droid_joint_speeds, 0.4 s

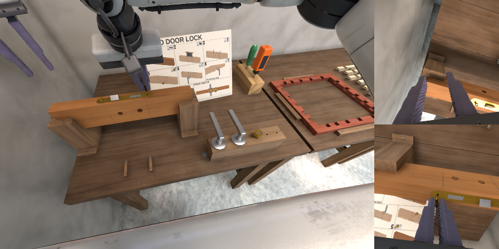R joints 112 3 -97 84 -89 82 -101, 513 57 245, 37 1 -93, -4 100 0, 8. L joints 123 34 -122 56 119 -95 43, 571 337 297, 0 0 -100, 46 -89 0, 38. Torso joints 358. Base. Head -10 53. Camera 143 -12 518, 59 -10 -80, -17 -99 0

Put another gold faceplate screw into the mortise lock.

[-0.02, -0.02, -0.02, -0.01, -0.02, -0.02, 0.01, 1.00, 0.00, 0.00, 0.00, -0.01, 0.00, 0.00, 0.00, 0.70, 0.000, 0.000, 0.000, 0.000, 0.00, 0.00]
